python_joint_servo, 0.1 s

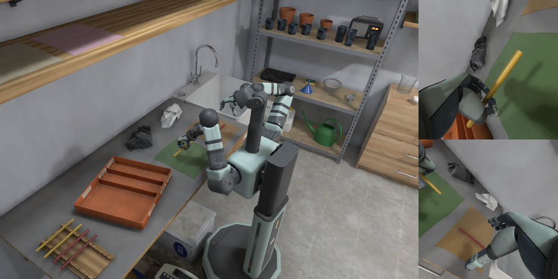R joints 170 52 68 128 84 -28 -16, 361 -223 1104, 1 1 -100, 100 0 1, 81, tips 13 -10 103, 18 89 104, 3 90 105, -11 90 102. L joints 156 -9 43 116 46 -14 23, 457 61 936, -4 21 -98, -99 -13 1, 2, tips 15 -27 90, 15 -47 92, 6 -37 55, -8 -35 49. Torso joints 624. Base. Camera -451 980 2039, 48 -62 -62, -77 -64 3
right.servo_j([2.974, 0.900, 1.191, 2.241, 1.463, -0.493, -0.283])
right.gripper.move(0.081)
right.move_thumb(0.013, -0.010, 0.103)
right.move_index(0.018, 0.089, 0.104)
right.move_middle(0.003, 0.090, 0.105)
right.move_ring(-0.011, 0.090, 0.102)
left.servo_j([2.715, -0.165, 0.750, 2.028, 0.797, -0.241, 0.397])
left.gripper.move(0.002)
left.move_thumb(0.015, -0.027, 0.090)
left.move_index(0.015, -0.047, 0.092)
left.move_middle(0.006, -0.037, 0.055)
left.move_ring(-0.008, -0.035, 0.049)
torso.move(0.624)
base.move(0.000, 0.000, 0.000)

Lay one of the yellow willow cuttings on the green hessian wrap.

right.servo_j([2.973, 0.900, 1.192, 2.243, 1.462, -0.493, -0.281])
left.servo_j([2.654, -0.169, 0.905, 2.028, 0.944, -0.233, 0.447])
left.gripper.move(0.000)
left.move_thumb(0.015, -0.030, 0.089)
left.move_index(0.016, -0.044, 0.090)
left.move_ring(-0.008, -0.035, 0.048)
